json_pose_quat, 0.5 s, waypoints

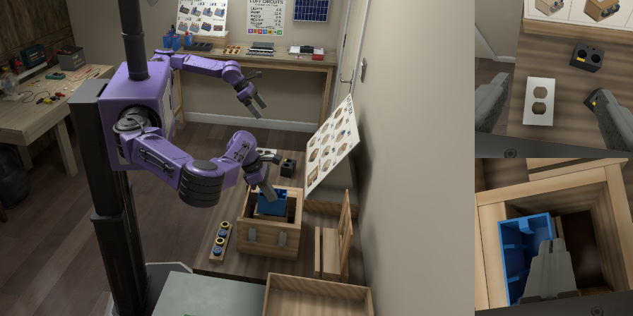R 467 -186 175, 49 -11 -87, -23 -97 0, 2. L 481 337 238, 61 -20 -77, -31 -95 0, 94. Base. Camera 300 -1140 934, 5 84 -54, 100 -5 1
{"right": {"position": [0.467, -0.186, 0.175], "rotation": [0.029, 0.960, -0.113, 0.257], "gripper": 0.002}, "left": {"position": [0.481, 0.337, 0.238], "rotation": [0.052, 0.928, -0.149, 0.338], "gripper": 0.094}, "base": [0.000, 0.000, 0.000]}

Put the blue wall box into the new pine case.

{"right": {"position": [0.467, -0.186, 0.164], "rotation": [0.029, 0.960, -0.112, 0.257], "gripper": 0.000}, "left": {"position": [0.480, 0.337, 0.238]}}
